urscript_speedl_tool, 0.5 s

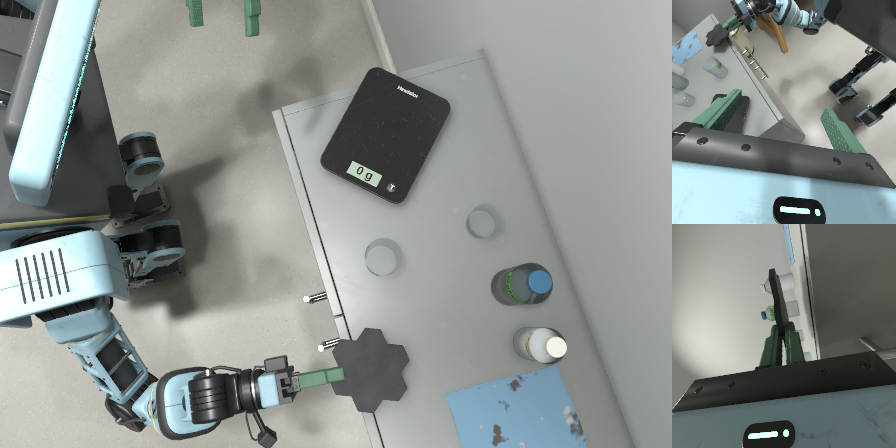R -9 900 -94, 98 1 18, -1 100 0, 7. L -179 738 437, -4 63 -78, -81 44 39, 110. Camera 942, -1 99 17, 100 1 0

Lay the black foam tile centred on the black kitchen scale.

speedl(in_tool([-0.122, -0.151, 0.103, -0.14, -0.37, -0.01]), a=5) # right
rq_move(243) # right
speedl(in_tool([0.000, 0.000, 0.000, 0.00, 0.00, 0.00]), a=5) # left
rq_move(0) # left
